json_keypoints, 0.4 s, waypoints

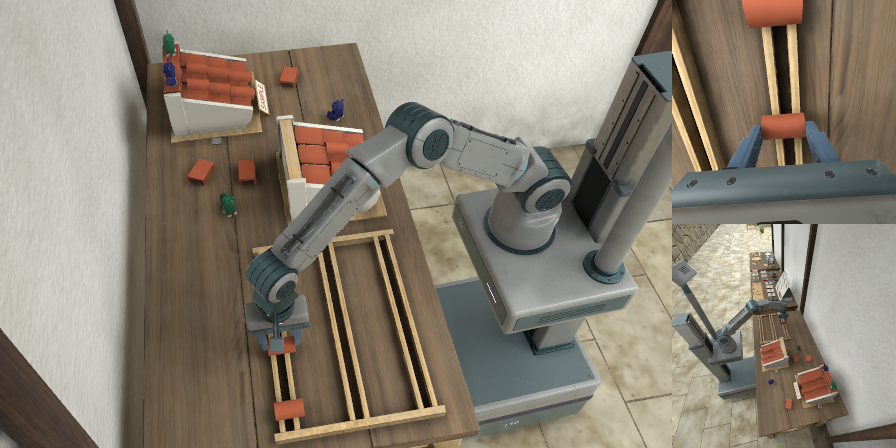R 655 191 44, 0 1 -100, 100 -5 0, 53. Base. Camera 690 795 1169, -14 -60 -79, -97 23 1
{"arm": {"points": [654.9, 190.2, 163.9, 618.3, 193.3, 43.9, 691.4, 189.5, 43.9]}, "base": [0.0, 0.0, 0.000]}

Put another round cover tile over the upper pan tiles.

{"arm": {"points": [650.7, 181.1, 180.8, 619.5, 184.0, 60.8, 681.9, 180.8, 60.8]}, "base": [0.2, 0.0, 0.000]}
